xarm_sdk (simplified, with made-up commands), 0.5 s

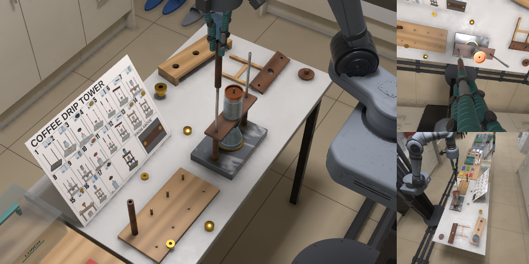R 489 130 466, 0 0 -100, 79 -62 0, 16. Base. Camera -72 1065 1369, 37 -56 -74, -83 -55 0
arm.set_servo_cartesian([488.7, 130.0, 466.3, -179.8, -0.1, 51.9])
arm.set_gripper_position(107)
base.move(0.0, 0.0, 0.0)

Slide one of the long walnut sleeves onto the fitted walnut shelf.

arm.set_servo_cartesian([488.6, 129.3, 450.6, -179.7, -0.1, 51.9])
arm.set_gripper_position(78)
